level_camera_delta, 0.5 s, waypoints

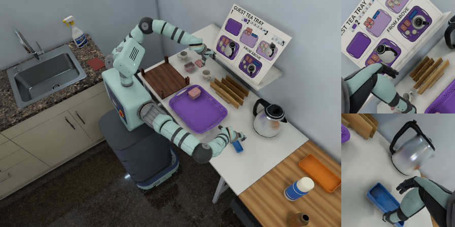R 322 1271 632, -1 100 0, 95 1 32, 60, tips 13 3 105, 18 76 105, 4 76 106. L 166 965 1034, 0 100 0, -83 0 -56, 80, tips 13 7 104, 18 -86 105, 3 -85 105. Base. Camera 1318, -6 83 56, 100 8 0

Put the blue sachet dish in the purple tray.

R500528500500501499499t500500500i500500500m500500500 L500500500500500500499t500500500i500500500m500499500 B500500500
